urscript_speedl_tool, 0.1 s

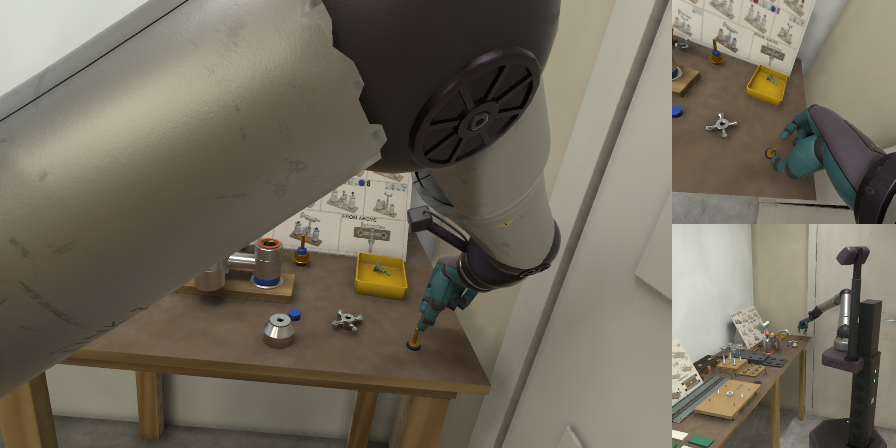R 179 339 530, -24 96 10, 25 -4 97, 18, tips 15 24 124, 15 70 125, 7 44 74, -10 40 66, -21 39 60. Base. Camera 407, 4 36 93, 99 -12 0

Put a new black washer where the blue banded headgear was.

speedl(in_tool([-0.003, 0.019, 0.072, 0.00, 0.00, 0.00]), a=5)
rq_move(228)
set_thumb([0.000, 0.000, 0.000])
set_index([0.000, 0.000, 0.000])
set_middle([0.000, 0.000, 0.000])
set_ring([0.000, 0.000, 0.000])
set_little([0.000, 0.000, 0.000])
set_base([0.000, 0.000, 0.00])
